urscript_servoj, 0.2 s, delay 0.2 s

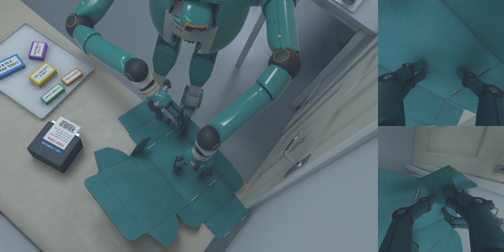R joints 57 35 -44 104 64 -60 -19, 482 53 915, 24 69 -68, 2 70 72, 13, tips 0 -16 146, 12 13 147, -12 15 147. L joints 104 38 -110 62 112 -57 -50, 620 150 871, 14 -2 -99, -2 100 -3, 58, tips 0 38 146, 12 -37 147, -12 -37 146. Torso joints 473. Base. Camera 1000 54 1963, -45 4 -89, -25 95 17
servoj([0.9936, 0.6036, -0.7726, 1.8204, 1.1200, -1.0459, -0.3298]) # right
rq_move(229) # right
set_thumb([0.000, -0.016, 0.146]) # right
set_index([0.012, 0.013, 0.147]) # right
set_middle([-0.012, 0.015, 0.147]) # right
servoj([1.8103, 0.6602, -1.9198, 1.0737, 1.9474, -0.9991, -0.8661]) # left
rq_move(137) # left
set_thumb([0.000, 0.038, 0.146]) # left
set_index([0.012, -0.037, 0.147]) # left
set_middle([-0.012, -0.037, 0.146]) # left
set_torso([0.473])
set_base([0.000, 0.000, 0.0000])

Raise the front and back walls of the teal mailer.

servoj([1.0378, 0.5045, -0.8086, 1.7031, 1.1418, -1.0180, -0.3888]) # right
set_thumb([0.000, -0.015, 0.146]) # right
set_index([0.012, 0.015, 0.147]) # right
set_middle([-0.012, 0.014, 0.146]) # right
servoj([1.7951, 0.6634, -1.9155, 1.0721, 1.9508, -0.9831, -0.8795]) # left
rq_move(131) # left
set_thumb([0.000, 0.039, 0.147]) # left
set_index([0.012, -0.039, 0.147]) # left
set_torso([0.472])
